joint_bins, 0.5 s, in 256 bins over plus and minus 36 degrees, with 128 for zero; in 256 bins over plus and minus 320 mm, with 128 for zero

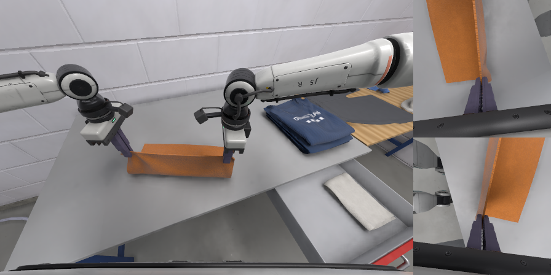R joints 109 23 -112 105 -76 72 -12, 411 -68 930, 0 0 -100, 100 -2 0, 4. L joints 102 58 -105 108 95 -84 138, 437 279 929, -1 0 -100, -100 2 1, 3. Torso joints 363. Base. Head 0 48. Camera 149 0 1330, 67 0 -74, 0 -100 0

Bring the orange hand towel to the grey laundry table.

110 115 128 71 137 136 87 11 115 96 128 71 135 130 100 1 128 128 128 128 128 128
